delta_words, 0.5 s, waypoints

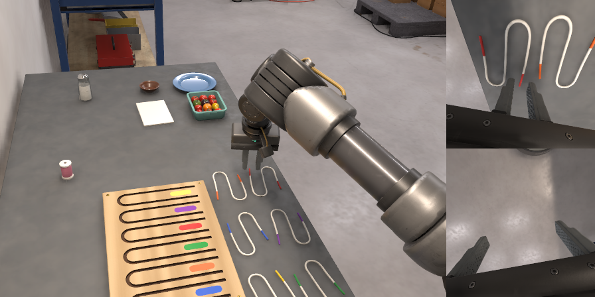R 753 593 985, 0 100 0, -97 0 -25, 110. L 102 674 921, 0 98 21, -100 0 1, 22. Camera 1559, 3 56 83, 100 -5 0

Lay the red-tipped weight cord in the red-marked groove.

R near 1 L left 1 down 8 away 6 tipaway 1
